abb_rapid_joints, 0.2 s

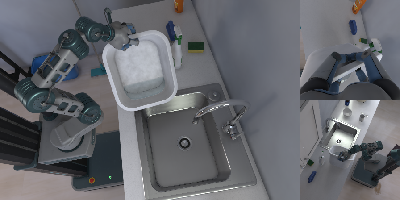R joints -27 -12 -25 108 -4 54 92, 494 319 1211, 51 45 -74, 65 -76 -1, 3, tips 0 -5 156, 12 0 156, 0 17 156, -15 0 156. Torso joints 569. Camera 535 -327 1845, -2 45 -90, 98 -15 -9
MoveAbsJ [-26.6,-11.9,-25.4,108.3,-3.5,54.4,91.8], vmax, fine, tool0;
g_MoveTo 3.3;
Set_thumb [0.0,-4.9,155.5];
Set_index [12.5,0.0,155.7];
Set_middle [0.0,17.4,156.0];
Set_ring [-15.5,0.0,156.3];
Set_torso [568.5];

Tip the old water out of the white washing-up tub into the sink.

MoveAbsJ [-7.2,-20.2,-23.5,105.2,-24.4,51.8,103.6], vmax, fine, tool0;
g_MoveTo 0.0;
Set_thumb [-1.0,17.3,140.3];
Set_index [-18.0,2.0,134.3];
Set_middle [-3.0,-19.6,128.0];
Set_ring [21.5,1.0,126.8];
